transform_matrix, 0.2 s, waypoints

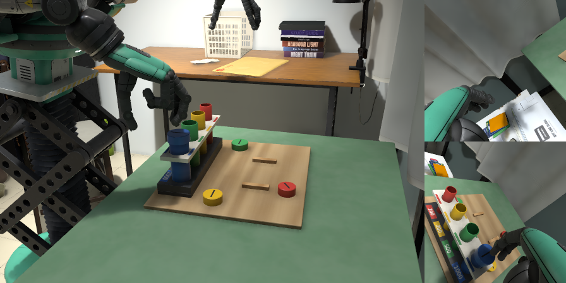R 471 -355 151, 2 0 -100, 86 51 2, 55, tips 15 11 124, 23 81 125, 6 82 125, -10 40 66, -22 39 60. L 495 154 240, 0 0 -100, -100 0 0, 96, tips 15 12 123, 21 -106 124, 4 -106 125, -13 -107 122, -28 -104 102. Camera 736 -928 378, -25 88 -40, 96 26 -3
right matrix: -0.513 0.858 0.022 0.471 0.858 0.513 0.005 -0.355 -0.007 0.021 -1.000 0.151; gripper: 0.055; thumb: 0.015 0.011 0.124; index: 0.023 0.081 0.125; middle: 0.006 0.082 0.125; ring: -0.010 0.040 0.066; little: -0.022 0.039 0.060
left matrix: 0.001 -1.000 -0.001 0.495 -1.000 -0.001 0.000 0.154 0.000 0.001 -1.000 0.240; gripper: 0.096; thumb: 0.015 0.012 0.123; index: 0.021 -0.106 0.124; middle: 0.004 -0.106 0.125; ring: -0.013 -0.107 0.122; little: -0.028 -0.104 0.102

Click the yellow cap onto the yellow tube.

right matrix: -0.513 0.858 0.021 0.469 0.858 0.513 0.004 -0.356 -0.007 0.020 -1.000 0.151; index: 0.023 0.082 0.125; ring: -0.010 0.040 0.065; little: -0.021 0.039 0.060
left matrix: -0.001 -1.000 -0.001 0.494 -1.000 0.001 0.000 0.154 0.000 0.001 -1.000 0.240
